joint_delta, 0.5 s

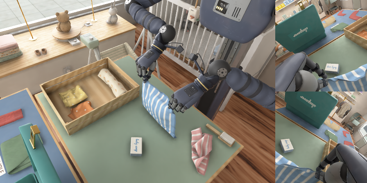R joints 38 46 -78 132 2 -84 88, 420 -121 1014, 14 9 -99, 99 -8 14, 0, tips 14 38 125, 17 50 125, 6 45 63, -10 43 56, -22 41 51. L joints 13 29 -45 126 4 -74 54, 438 63 1013, 11 -22 -97, -99 10 -13, 0, tips 16 -39 125, 21 -53 126, 6 -45 63, -10 -43 56, -22 -42 51. Torso joints 877. Base. Camera 872 328 1604, -46 -51 -72, -76 65 3

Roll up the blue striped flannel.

R577493547471609502454500t503519493i503483493m500500500r500500500l500500500 L596475525464580454471500t500482493i498517493m500501500r499500499l501501501 B500500500
